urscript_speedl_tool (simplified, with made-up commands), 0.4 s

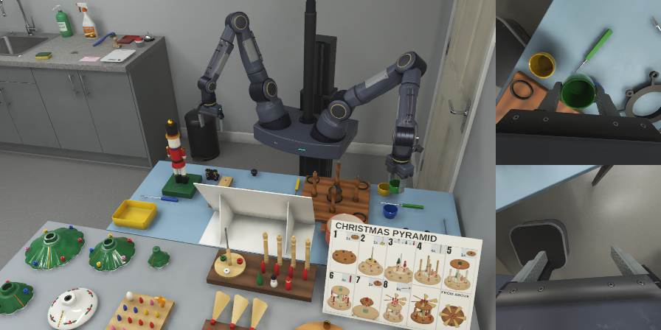R -238 1011 1780, 0 100 0, -86 0 50, 110. L 523 1044 1293, 1 100 0, 34 -1 -94, 55. Base. Camera 1902, -4 58 82, 100 6 0

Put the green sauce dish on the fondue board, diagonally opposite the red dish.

right: speedl(in_tool([-0.001, 0.001, 0.000, 0.00, 0.00, 0.00]), a=5)
right: rq_move(0)
left: speedl(in_tool([-0.099, -0.239, 0.012, 0.01, -0.01, 0.97]), a=5)
left: rq_move(150)
set_base([0.000, 0.000, 0.000])
